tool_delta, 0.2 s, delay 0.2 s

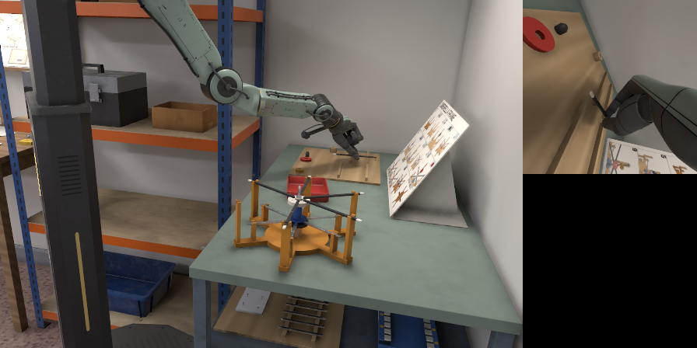R 348 416 1478, 58 81 -6, 28 -13 95, 0, tips 19 46 148, 22 66 150, 8 53 77, -14 50 68. Base. Camera 470, 1 32 95, 100 -3 0

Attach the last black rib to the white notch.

R494501492t502511497i502489496m500501499r500501499 B500500500
